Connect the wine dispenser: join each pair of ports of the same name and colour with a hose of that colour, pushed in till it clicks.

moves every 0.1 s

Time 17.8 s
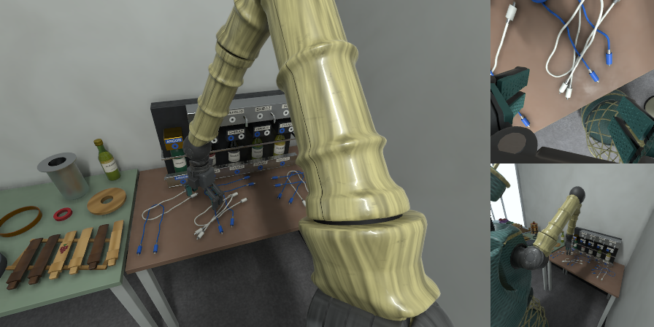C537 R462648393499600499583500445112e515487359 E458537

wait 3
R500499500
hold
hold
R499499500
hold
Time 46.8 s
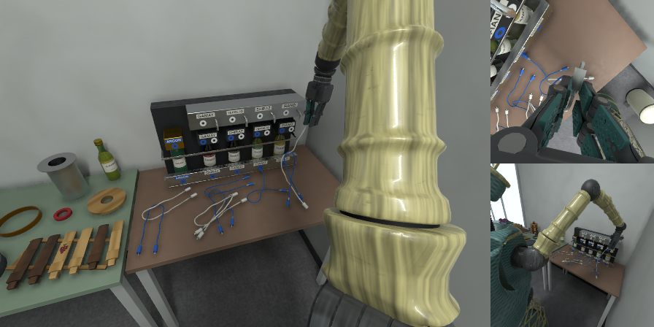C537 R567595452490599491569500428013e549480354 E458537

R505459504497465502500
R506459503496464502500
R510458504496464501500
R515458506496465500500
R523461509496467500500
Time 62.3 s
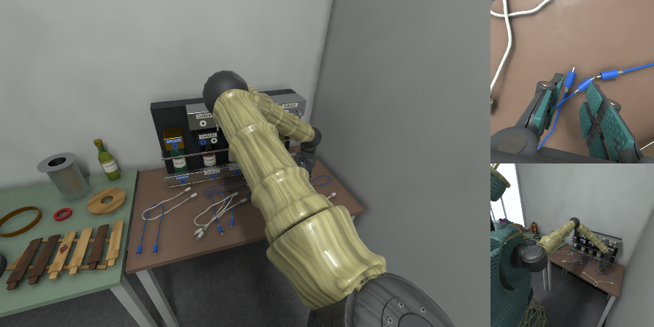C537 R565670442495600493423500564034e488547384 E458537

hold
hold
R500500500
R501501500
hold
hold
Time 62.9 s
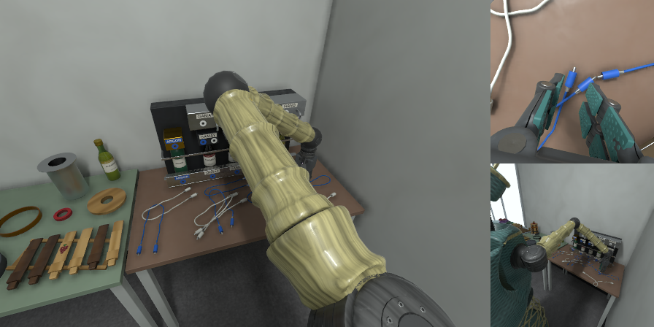C537 R565671442495600493423500564034e488547384 E458537

hold
R497500495501500500490
R493503490501501500500
R490507484500502500500
R489511481500503499500
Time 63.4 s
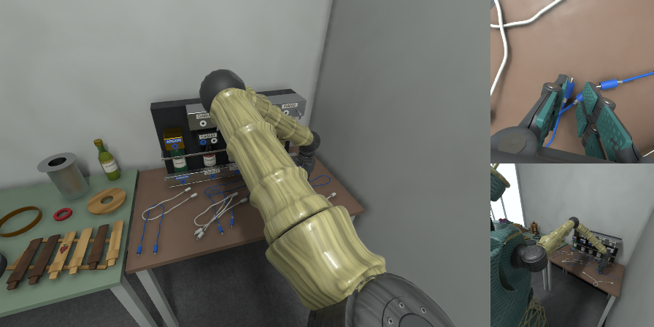C537 R562673437494600494424500565024e486546383 E458537

R491516485e489507497
R494519490501501499500e494511500
R497519495e499511502
R499514499e500509502
R500508500
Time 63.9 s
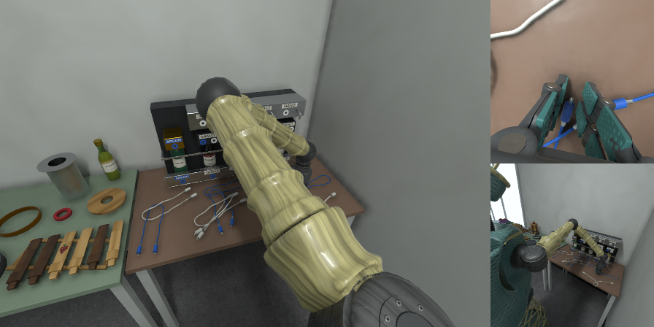C537 R560682433496600495425500567024e483550383 E458537

R501504500
R505501506
R511500512
R516500517
R517501520e515510508
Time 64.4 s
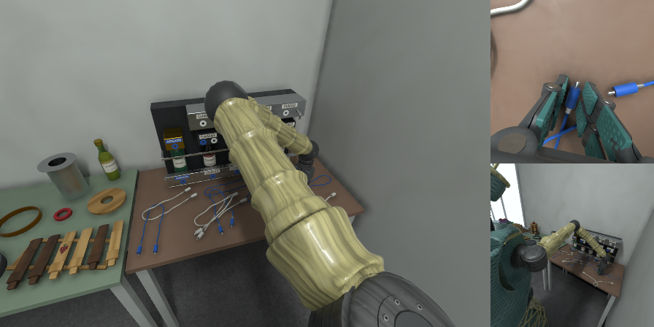C537 R565683439496600495425500567024e488553385 E458537

R514501515e511510506
R509501509
hold
R501501501
hold
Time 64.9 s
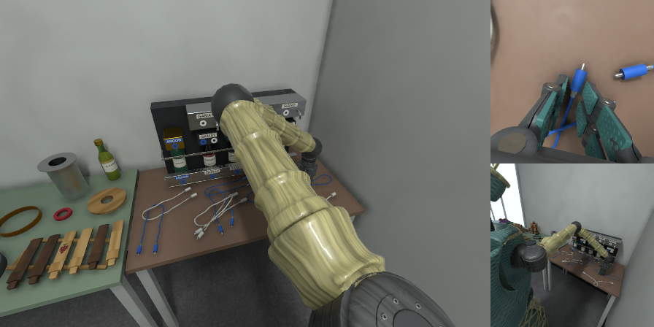C537 R569683443496600495425500566024e492556388 E458537

hold
R500501500500501499476
hold
R500501499500500500500
hold
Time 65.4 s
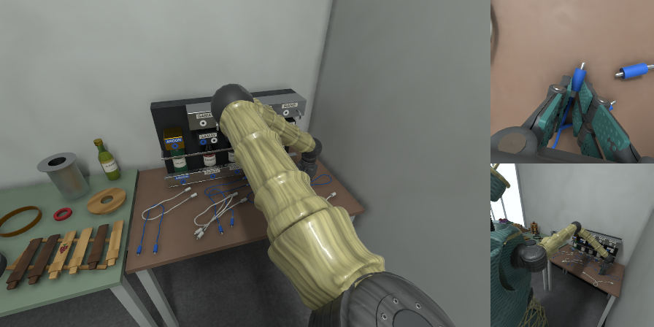C537 R569683443496600496426500567014e492556387 E458537

R500495499
R499485500
R497471502
R494458505500498500500e491478492
R490452513500495500500e490478491
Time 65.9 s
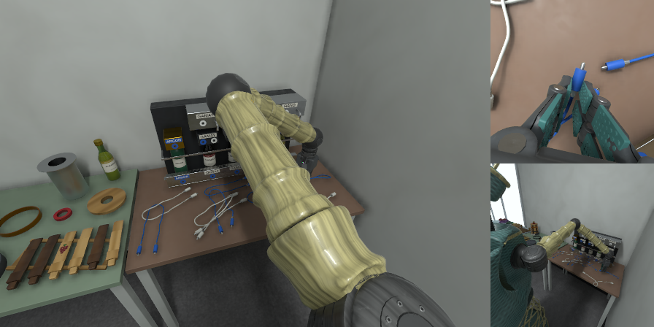C537 R567669445496600496424500565013e489549385 E458537

R485453522500491500500e493477491
R489453526501487501500e501477494
R499451525501484502500e510476497
R508451521502480504500e520473499
R513451518502476505500e528470500
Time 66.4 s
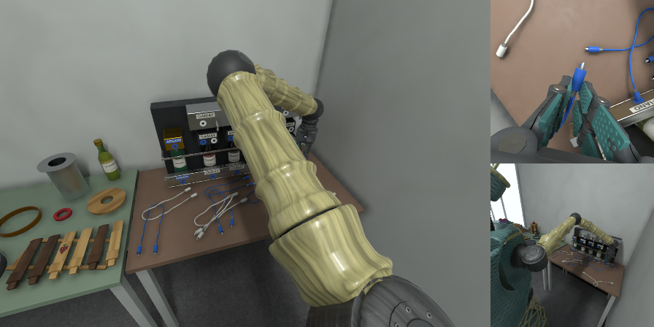C537 R566643458493600496408495539013e492535382 E458537

R516452515502473505500e532470500
R517453513501471506500e534471499
R517455511500469507500e537474499
R517456511500468507500e539477499
R517456510499468507500e539481499
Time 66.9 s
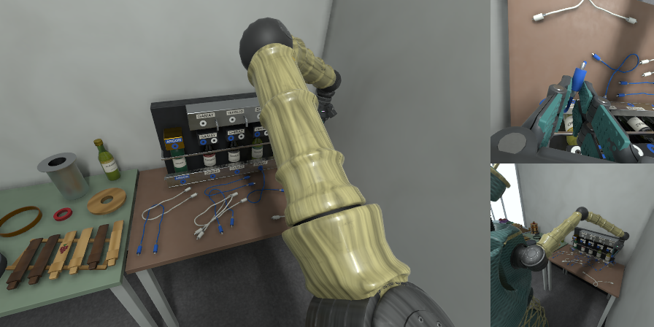C537 R575618465485598491403483482013e511520382 E458537

R516455509498468507500e539485500
R516455508497468507500e538489500
R517455506497468506500e536493501
R517456506496468505500
R517456505496468504500
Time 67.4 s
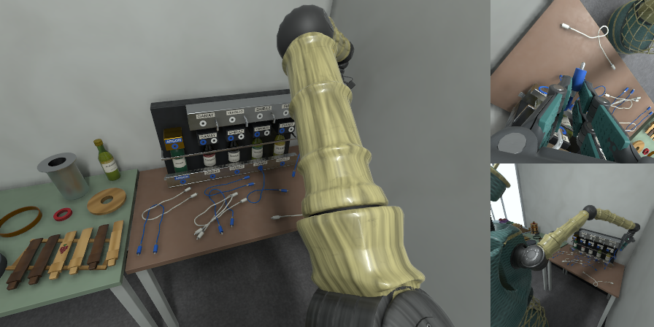C537 R585594469484596475433471432013e531515382 E458537

R518457505496468503500
R519457506496468502500
R517471507496468501500
R513497509497468501500
R505522508498467500500
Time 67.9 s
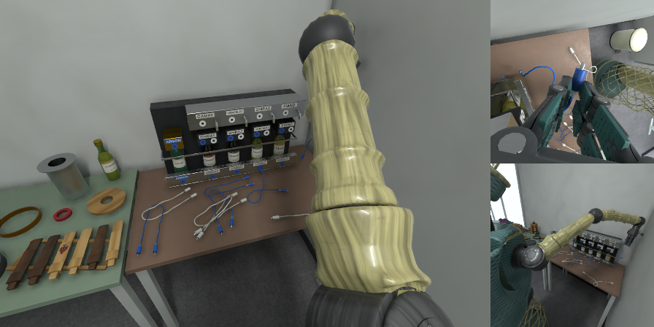C537 R594582473500593464485465408014e543519383 E458537

R494540503500467500500e476509505
R486547498501468499500
R484547495502468499500
R484544493503467500500
R485544491504467501500
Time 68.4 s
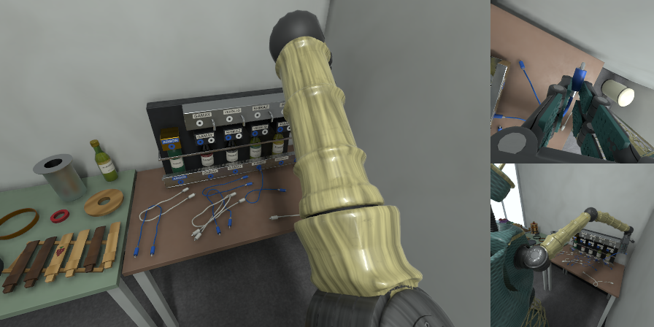C537 R587609470519594472542467416014e523517379 E458537

R485545490505468502500
R485546490505468503500
R486547489504468504500
R487548489503468504500
R489549489503468505500
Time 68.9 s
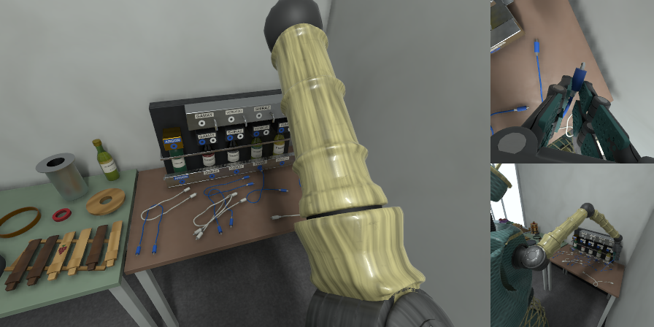C537 R581633467524597494585475454014e523511378 E458537

R489550488502468506500
R489549486501469507500
R487549483500471507500
R480543481500475506500
R473538481501478504500
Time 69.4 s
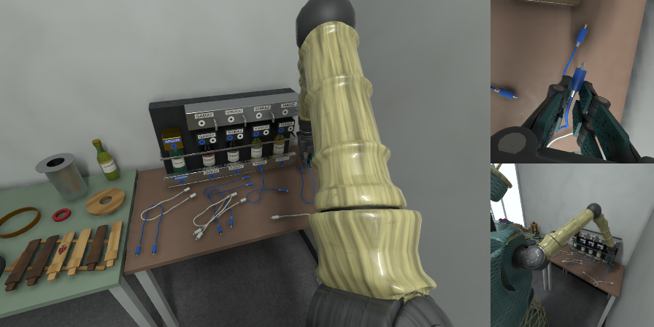C537 R572659458513599506599487505014e538510377 E458537

R469536489500482504500
R467536501500485503500
R469531515500489502500
R474523528500494502500
R482515533500497502500
